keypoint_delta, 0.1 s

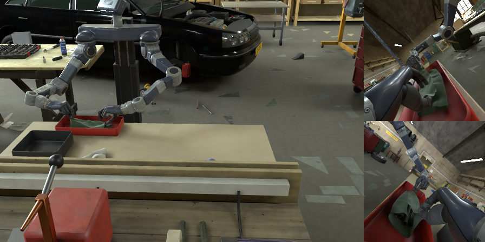R -638 835 1850, 54 84 -5, 83 -55 -9, 0, tips 15 43 124, 23 49 125, 7 51 126, -10 43 56, -22 42 51. L -452 866 1865, -57 82 4, 82 57 -6, 30, tips 15 -24 124, 24 -69 125, 6 -69 125, -10 -40 66, -21 -39 60. Base. Camera 1744, 0 43 90, 100 1 0

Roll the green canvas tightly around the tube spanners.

R500500500t503528486i496485493m497486492r500500500l501499501 L501504501504502501497497502t500500500i500500500m500500500r500500500l500500500 B500500500
